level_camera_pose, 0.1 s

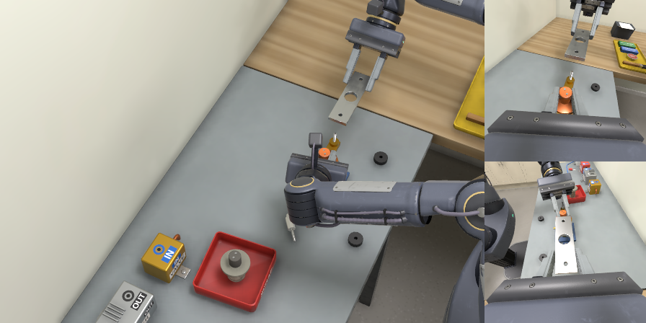R 207 1133 1016, -36 64 -68, -88 -1 47, 40. L 128 1183 865, 23 52 82, 96 0 -27, 23. Camera 1291, -3 81 58, 100 3 0
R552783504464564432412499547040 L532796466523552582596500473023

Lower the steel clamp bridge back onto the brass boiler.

R552783504463563432412499547000 L532796466523552582596500473040
